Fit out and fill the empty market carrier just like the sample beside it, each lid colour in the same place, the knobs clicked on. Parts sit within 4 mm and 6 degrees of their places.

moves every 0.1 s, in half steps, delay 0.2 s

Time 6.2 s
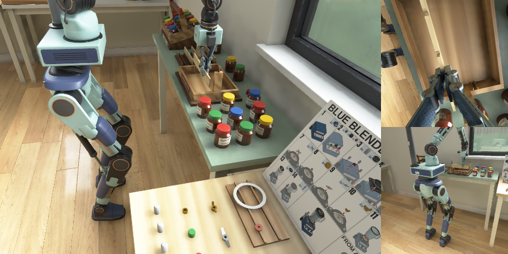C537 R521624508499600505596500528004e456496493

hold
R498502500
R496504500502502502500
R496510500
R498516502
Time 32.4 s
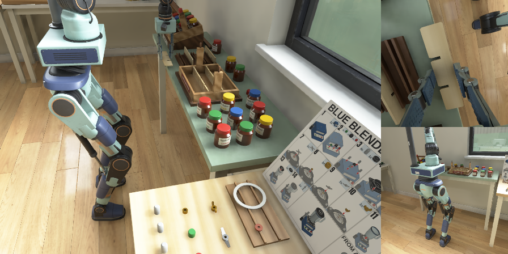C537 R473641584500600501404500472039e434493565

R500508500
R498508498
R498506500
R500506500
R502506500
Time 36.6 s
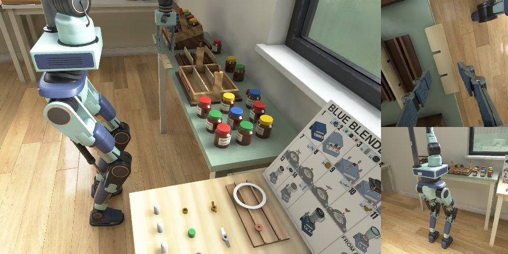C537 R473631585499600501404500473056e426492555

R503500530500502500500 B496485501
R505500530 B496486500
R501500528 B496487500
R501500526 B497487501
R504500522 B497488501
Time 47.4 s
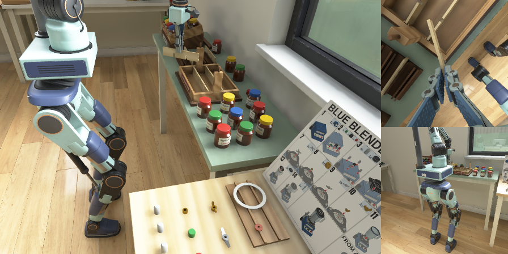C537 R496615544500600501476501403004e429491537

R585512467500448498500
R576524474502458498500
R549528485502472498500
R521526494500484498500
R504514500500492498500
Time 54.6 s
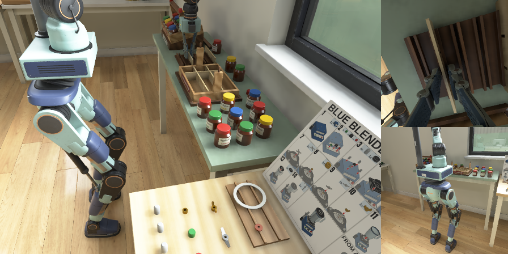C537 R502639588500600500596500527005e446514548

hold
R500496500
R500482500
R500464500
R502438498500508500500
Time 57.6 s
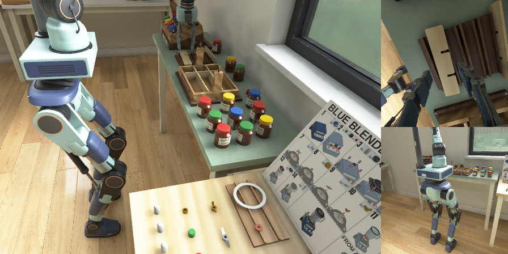C537 R498627588500600500598500520054e441506545

R500502500
R500514500
R500528500
R500540500
R498542500e506522516
R498536500
R500524500
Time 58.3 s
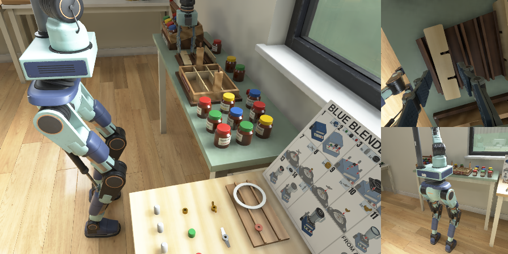C537 R498635588500600500598500520054e443510547

hold
R502502500
hold
hold
R500502500
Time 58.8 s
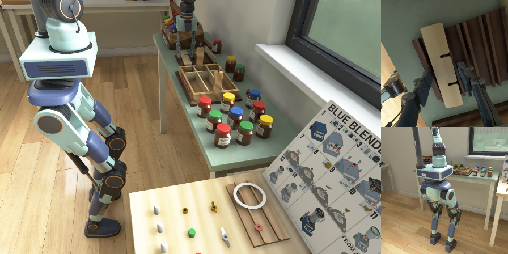C537 R498638588500600500598500520054e443511548

R500504500
R500508500
R500508500
R498508500
R498506500
R500508500
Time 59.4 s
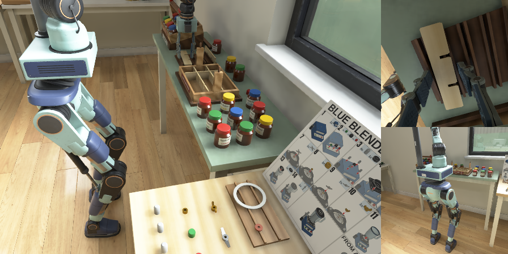C537 R498639588500600500598500520054e444512548

R500500500
hold
hold
hold
hold
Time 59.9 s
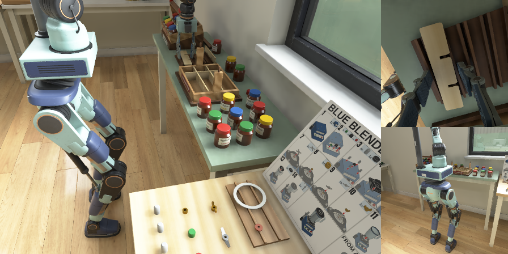C537 R498639588500600500598500520054e444512548

hold
R500498500
hold
R500498500
hold
hold
R500500500500500500472
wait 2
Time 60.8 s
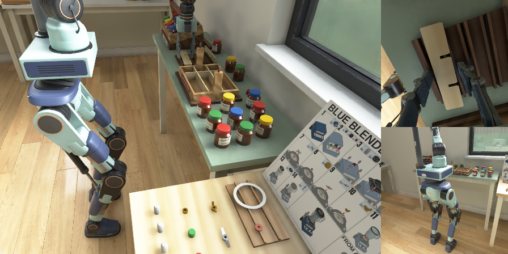C537 R498639588500600500598500520053e443512548

hold
hold
hold
R500498500
R500484500
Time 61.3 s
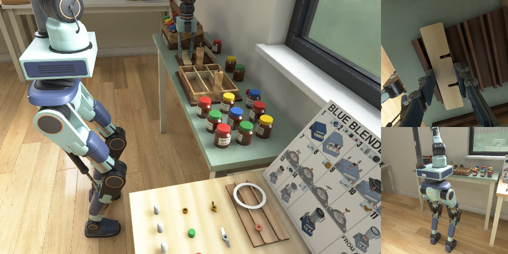C537 R498639588500600500598500520039e443512548

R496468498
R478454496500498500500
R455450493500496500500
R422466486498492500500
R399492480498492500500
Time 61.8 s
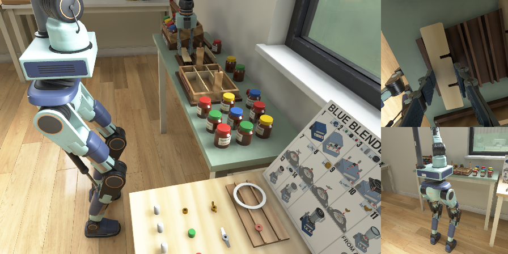C537 R493630587500600501598499522039e439504545

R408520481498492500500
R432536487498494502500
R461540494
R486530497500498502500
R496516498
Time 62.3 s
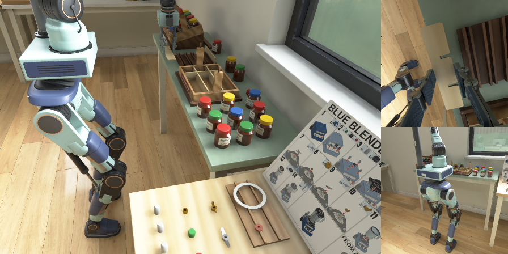C537 R473635583500600500596500527039e430498544

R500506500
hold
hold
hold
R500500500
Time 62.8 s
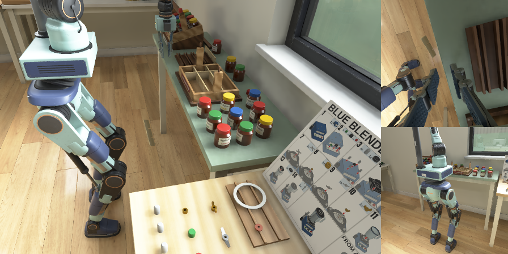C537 R473637583500600500596500528026e431499545

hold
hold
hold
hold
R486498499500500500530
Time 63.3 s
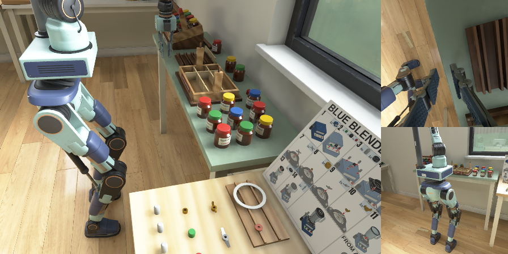C537 R473637583500600500596500528026e431499545

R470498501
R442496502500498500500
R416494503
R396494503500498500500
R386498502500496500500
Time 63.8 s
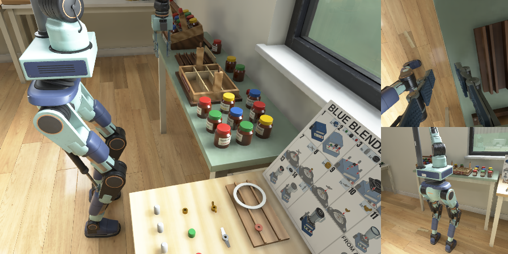C537 R464636583500600500596500529056e425495544

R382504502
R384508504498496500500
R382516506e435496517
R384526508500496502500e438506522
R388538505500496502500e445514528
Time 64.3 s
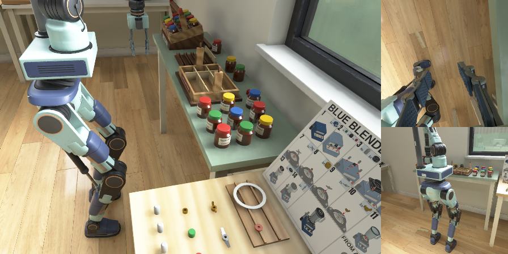C537 R430637584501600500595499532056e409491546

R392546505500494500500
R400556506
R406566506500496502500
R416578505500494502500
R424588504
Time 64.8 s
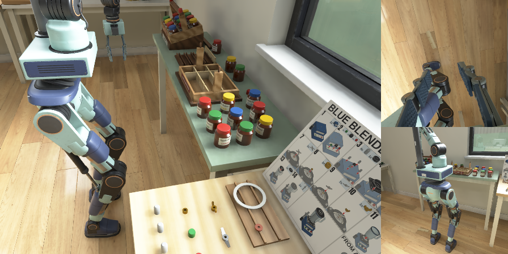C537 R402651586501600500593499536056e393499556

R434596503500496502500
R444600502500494502500
R454606501
R460610500502496500500
R470610499502496500500
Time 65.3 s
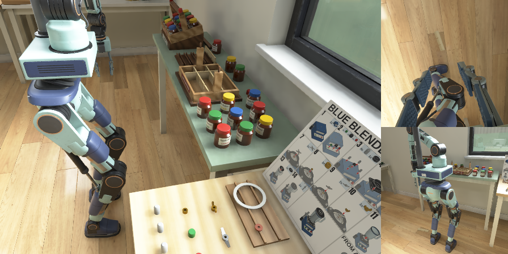C537 R386675586500600499592500540056e384521570

R476612498502496502500
R482616498502496502500
R488616497502496500500
R492610497502496500500
R494602497
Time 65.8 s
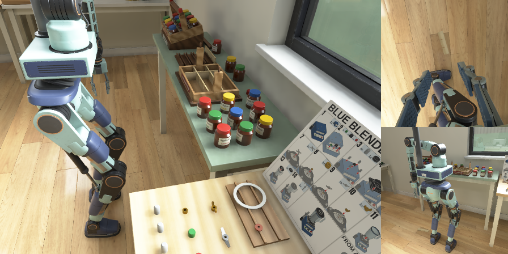C537 R378709585500600499590500543056e380551578

R498586496
R498570496
R500546498502498500500
R500528498
R500512500
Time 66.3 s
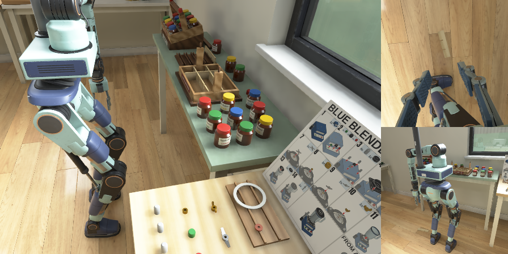C537 R377731584501600500589500545056e379573577

hold
hold
hold
R500502500
R500506500e504506502
R502514500
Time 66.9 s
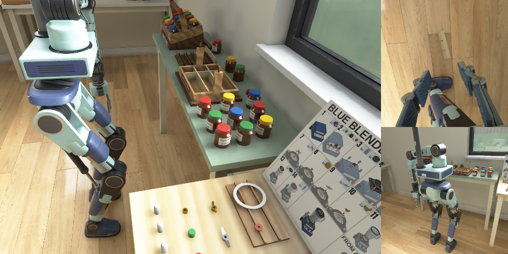C537 R377732584501600500589499545056e379574577

R502520500e504520500
R500526502e502526500
R498534498e500534500
R498540500e500540500
R500546500e502546500
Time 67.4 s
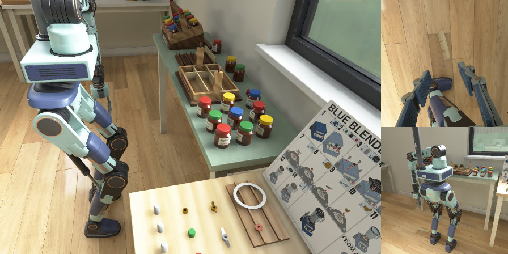C537 R378739584501600500589499545056e380581577

R500554500e502554500
R500552500e502552500
R500548500e502548500
R500544500e502544500
R500542500e500542500
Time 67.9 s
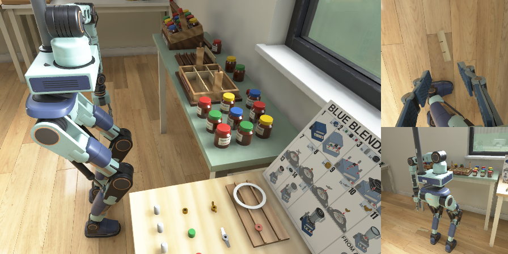C537 R378752584501600500589499545056e380594577

R500538500e500538500
R500536500e500536500
R500536500e502536500
R500534500e502534500
R500532500e502532500
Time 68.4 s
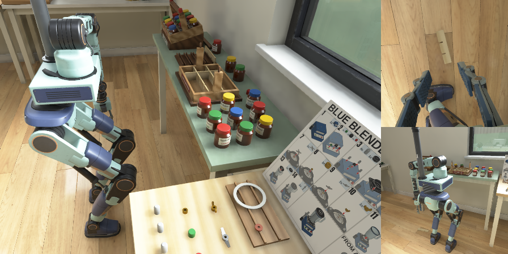C537 R378763584501600500589499545056e380605577

R500530500e500530500
R500532500e500532500
R500532500e500532502
R500538500e500538502
R500544500e500544500
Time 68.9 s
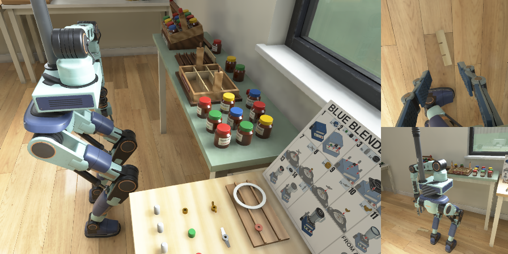C537 R378771584501600500589499545056e380613577

R500542502e500542500
R500544500e500544500
R500542500e500542500
R500540500e500540500
R500538502e500538500
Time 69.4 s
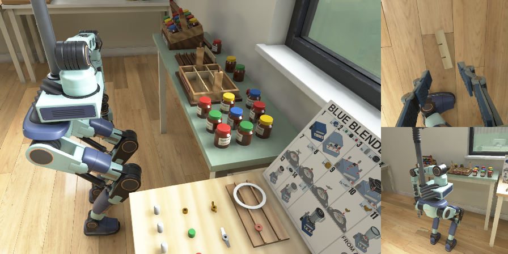C537 R378783584501600500589499545056e380625577

R500540500e502540500
R500538498e502538500
R500534500e502534500
R500530500e500530502
R500540500e500540500
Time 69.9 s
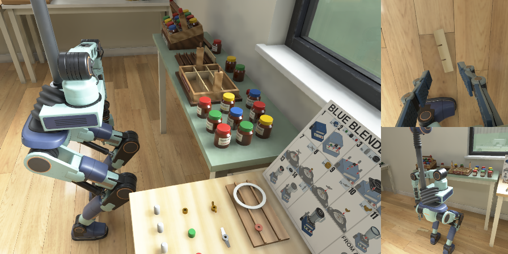C537 R378792584501600500589499545056e380635577

R500540500e500540500
R500538500e500538500
R500536500e500536500
R500536500e500536500
R500536500e500536500
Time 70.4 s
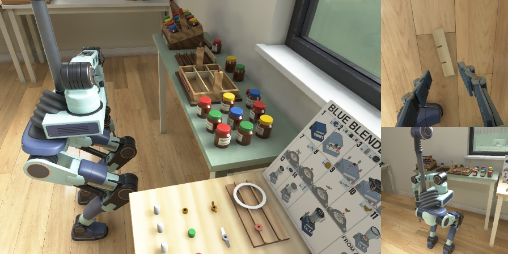C537 R378802584501600500589499545056e380645577

R500534500e500534500
R500534500e500534500
R500536500e500536500
R500536500e500536500
R500534500e500534500
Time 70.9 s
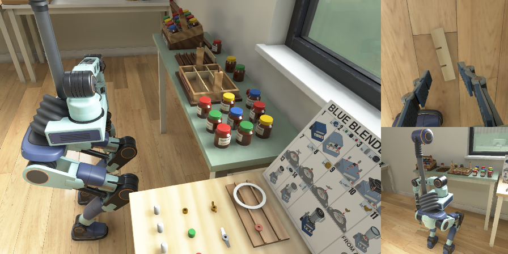C537 R378812584501600500589499545056e380655577

R500532500e502532502
R500532500e502532502
R500530500e502528502
R500524500e500524502
R500516500e496514500
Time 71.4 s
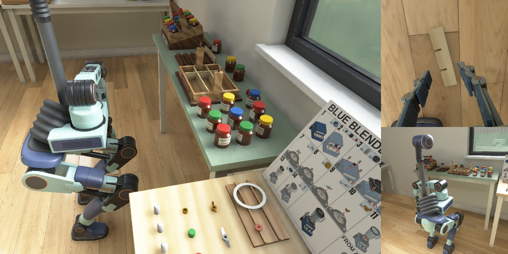C537 R378822584501600500589499545056e380664577

R500510500e498510500
Re500506500
hold
hold
hold
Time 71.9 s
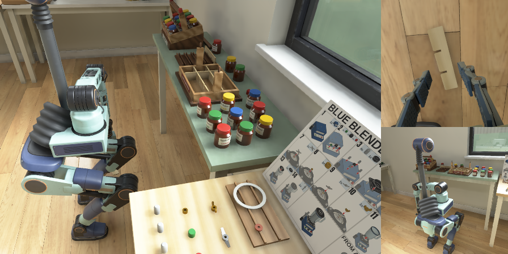C537 R378824584501600500589499545056e380666577

R500514500
R498532500
R498554498498500502500
R500566498
R502562500
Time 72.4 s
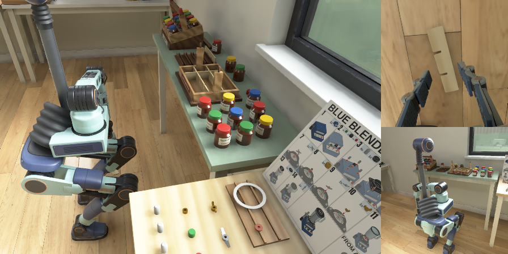C537 R377830584500600500589500545056e379672576

R500546500
R498532500
R500522500
R500512500
R500504500
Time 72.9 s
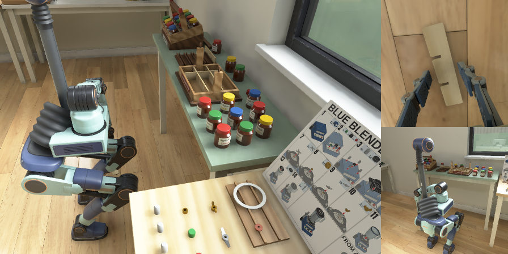C537 R377842584500600499589501545056e378685572

hold
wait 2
R500504500
R500506500500502500500
R500508500
R500508500
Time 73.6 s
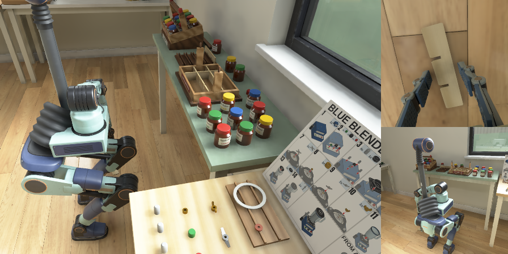C537 R377843584500600500589501545056e378686571

R500508500
R500506500
R500500500
hold
hold
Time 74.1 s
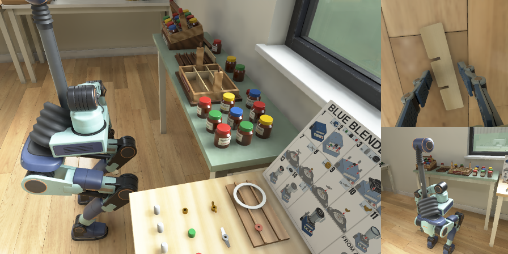C537 R378844584500600500590500544056e377687571

hold
hold
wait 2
R500498500
hold
hold
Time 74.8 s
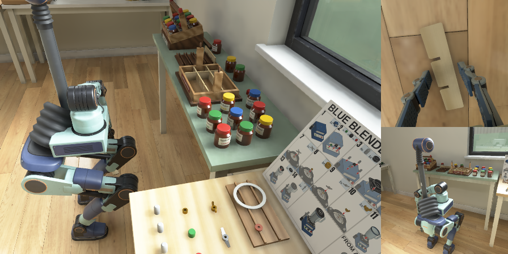C537 R377844584500600500590500544056e378687571

hold
R500500500502500500474
hold
hold
hold
hold
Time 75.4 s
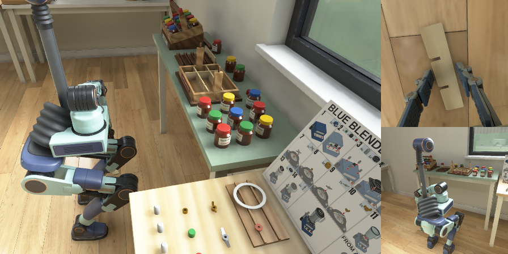C537 R377844584500600501590500544039e378686571

hold
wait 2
R500498500
R500492500
R500482500
R500472500
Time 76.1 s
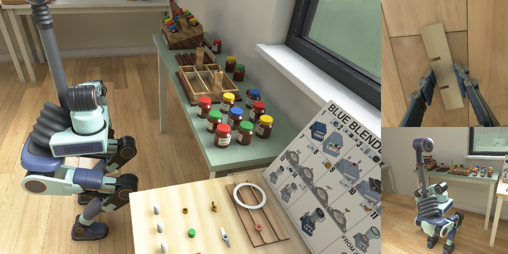C537 R377843584500600501590500544039e378686571

R500460502
R500452498498500500500
R500444500
R500442500
R500444498
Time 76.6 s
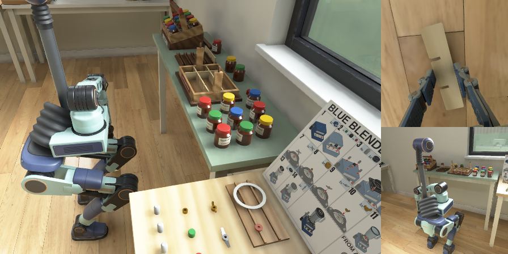C537 R377832584500600501590500544039e381674576

R500450498
R500460500
R500472500
R500486500
R502494500
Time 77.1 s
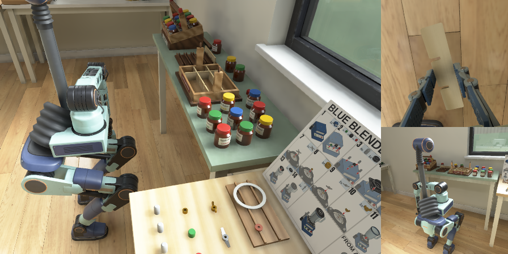C537 R377820584500600500590500544039e381661578

hold
hold
hold
hold
R500494500e498494500
R500486500e498486500
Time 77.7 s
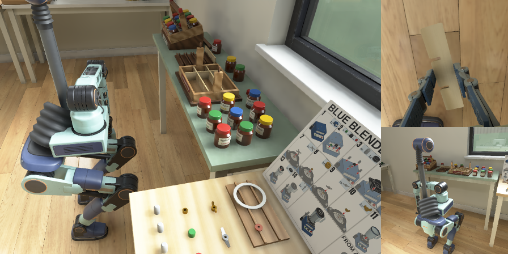C537 R378819584500600500590500544039e381661578

R500478500e496478498
R500472500e496472498
R498468502e496466498
R500462500e498462500
R500454498e500454500
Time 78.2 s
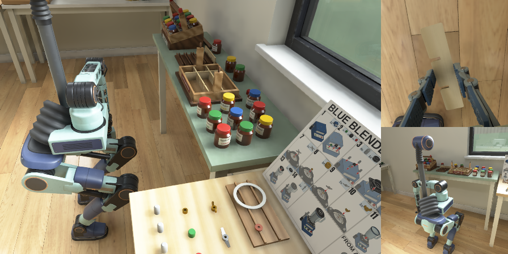C537 R377813584500600500590500544039e381654578

R500448498e500446500
R500444502e498444500
R500450500e498450500
R500456500e498456500
R500464500e500464500
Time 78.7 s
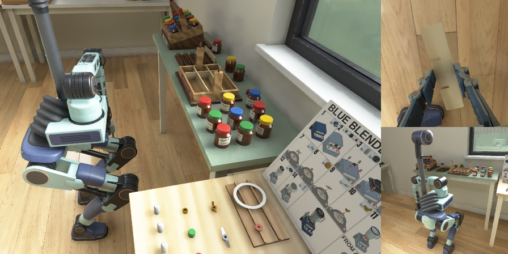C537 R377800584500600500590500544039e380640578

R500466500e500466500
R500464500e500464500
R500464498e498462498
R500458500e496458498
R500458500e496456498
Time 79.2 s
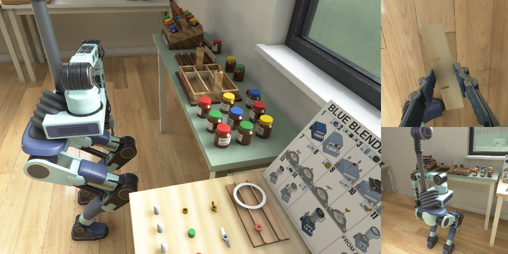C537 R377790584500600500590500544039e380630578

R500454500e498454500
R500460500e498460500
R500466500e500466500
R500466500e500466500
R500466500e500466500
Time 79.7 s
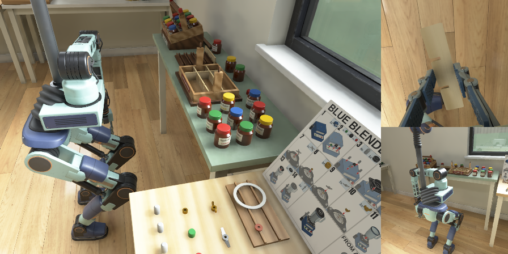C537 R377778584499600500590500544039e380619578

R500468500e498466498
R500462500e496462498
R500456500e496454498
R500452500e498452500
R500458500e500458500
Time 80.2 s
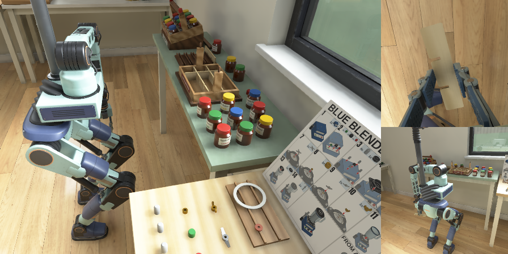C537 R377767584499600500590501544039e379609578

R500462500e500462500
R500462500e500462500
R500462500e500462500
R500462500e500462500
R500464500e500464500
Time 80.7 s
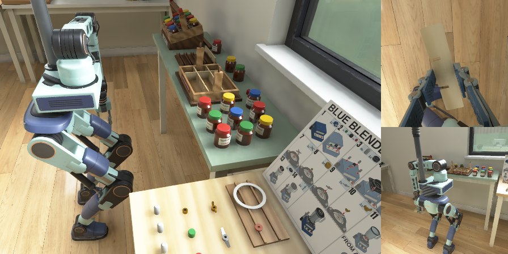C537 R377757584499600500590501544039e379598578

R500466500e500466500
R500466500e500466500
R500466500e500466500
R500468500e500468500
R500470500e500470500
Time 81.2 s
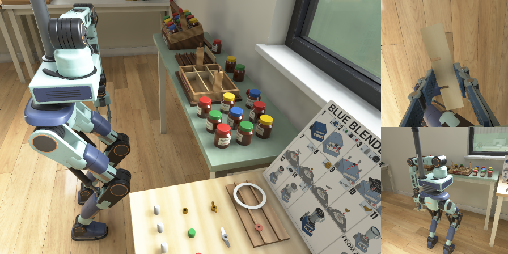C537 R377747584499600500590501544039e379589578

R500468500e500468500
R500468500e500468500
R500468500e500468500
R500468500e500468500
R500470500e500470500
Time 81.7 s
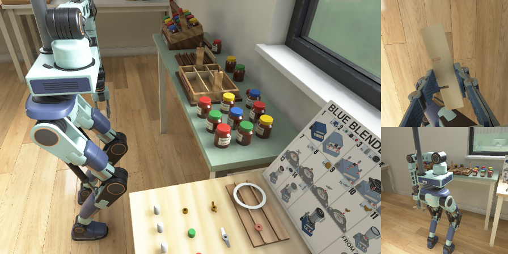C537 R377739584499600500590501544039e379580578

R500472500e502470500
R500470500e502470500
R500468500e502468500
R500472500e500472498
R500480500e510480501
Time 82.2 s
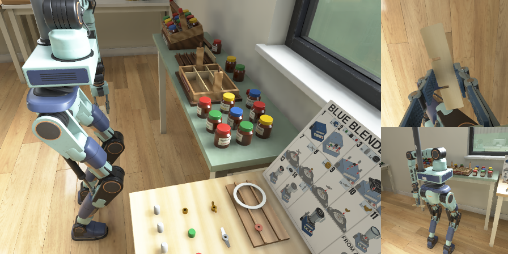C537 R377730584499600500590501544039e379572578

R500488500e510488501
R500494500e508492501
Re506498501
hold
hold
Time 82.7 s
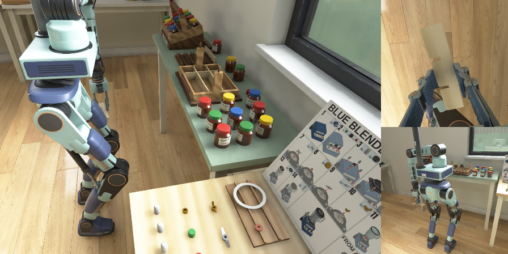C537 R377727584499600500590500544039e381569578

R500498500
R500498500
R500488500
R500474502
R500448504
